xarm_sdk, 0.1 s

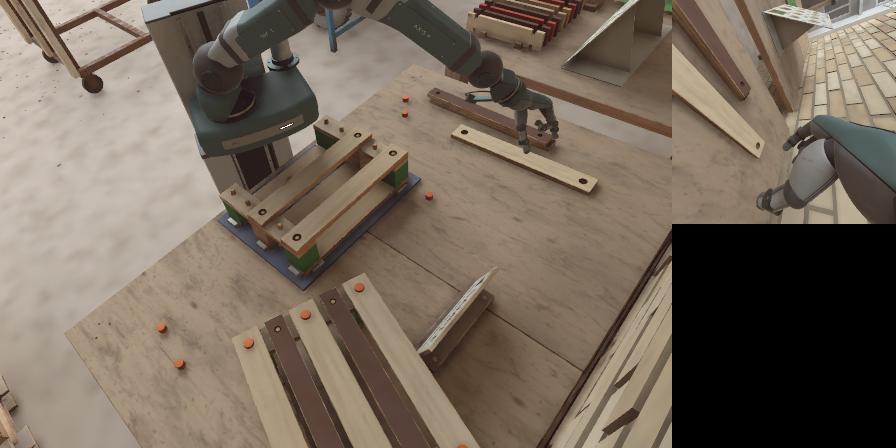R 444 637 1007, 54 6 -84, -10 99 1, 46, tips 15 5 125, 15 89 126, 7 43 74. Base. Camera 1039 -28 1738, -62 15 -77, 37 92 -12
arm.set_servo_cartesian([444.1, 636.6, 1007.5, 179.6, 33.1, -174.3])
arm.set_gripper_position(408)
arm.move_thumb(15.0, 5.0, 124.7)
arm.move_index(15.2, 88.6, 125.8)
arm.move_middle(6.6, 43.5, 74.0)
base.move(0.0, 0.0, 0.0)

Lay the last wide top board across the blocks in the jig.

arm.set_servo_cartesian([443.4, 636.5, 1007.4, 179.7, 33.3, -174.4])
arm.set_gripper_position(410)
arm.move_thumb(15.1, 4.6, 124.7)
arm.move_index(15.2, 88.8, 125.8)
arm.move_middle(6.6, 43.5, 74.2)
base.move(19.2, 0.4, 2.2)
